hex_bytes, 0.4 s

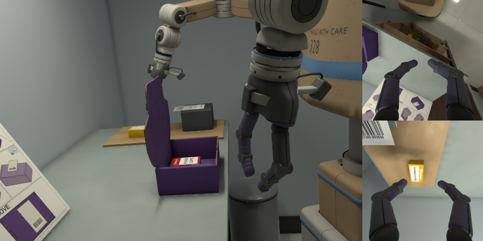R -128 217 1177, -37 93 5, -16 0 -99, 67, tips 0 -42 146, 0 42 147. L 85 201 453, -16 97 20, 32 24 -92, 21, tips 0 19 146, 0 -19 146. Base. Camera 344, -3 24 97, 99 11 0

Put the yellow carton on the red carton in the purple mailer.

6F76F48678107AC80D7778008008008008008008007FA800800800800D4B800800800800800800800800800
